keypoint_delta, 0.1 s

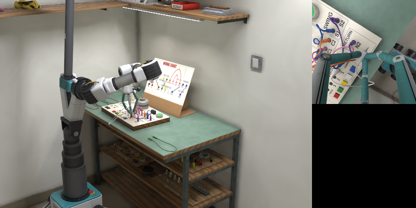R -164 1001 2614, 12 99 8, -81 14 -56, 7, tips 0 -13 199, 6 6 197, -5 6 197. Base. Camera 1935, 0 34 94, 100 0 0

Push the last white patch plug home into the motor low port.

R490536480493502496505499505t500510497i495494498m505494497 B500500500
